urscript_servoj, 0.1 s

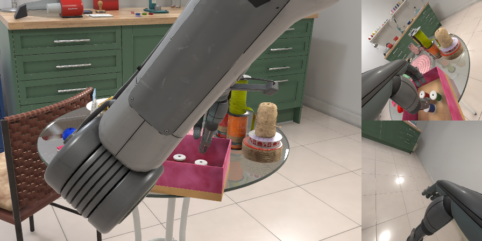R joints 27 46 96 42 -83 12, 687 -495 253, 0 0 -100, 100 0 0, 114, tips 18 -13 147, 25 124 148, 5 125 149, -15 125 145, -33 123 122. L joints -6 37 121 8 -78 31, 491 509 102, 3 19 -98, -94 -32 -10, 41, tips 18 -26 148, 28 -85 149, 8 -84 149, -12 -48 75, -26 -47 69. Torso joints 811. Camera -328 319 452, 90 27 -35, 29 -96 3
servoj([0.4737, 0.8047, 1.6722, 0.7362, -1.4565, 0.2065]) # right
rq_move(0) # right
set_thumb([0.018, -0.013, 0.147]) # right
set_index([0.025, 0.124, 0.148]) # right
set_middle([0.005, 0.125, 0.149]) # right
set_ring([-0.015, 0.125, 0.145]) # right
set_little([-0.033, 0.123, 0.122]) # right
servoj([-0.0999, 0.6402, 2.1103, 0.1361, -1.3660, 0.5433]) # left
rq_move(164) # left
set_thumb([0.018, -0.026, 0.148]) # left
set_index([0.028, -0.085, 0.149]) # left
set_middle([0.008, -0.084, 0.149]) # left
set_ring([-0.012, -0.048, 0.075]) # left
set_little([-0.026, -0.047, 0.069]) # left
set_torso([0.811])

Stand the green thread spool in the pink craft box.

servoj([-0.0589, 0.7444, 2.2073, 0.2248, -1.4938, 0.6102]) # left
rq_move(166) # left
set_thumb([0.018, -0.027, 0.148]) # left
set_index([0.028, -0.084, 0.149]) # left
set_middle([0.007, -0.084, 0.149]) # left
set_ring([-0.012, -0.048, 0.077]) # left
set_little([-0.025, -0.047, 0.070]) # left
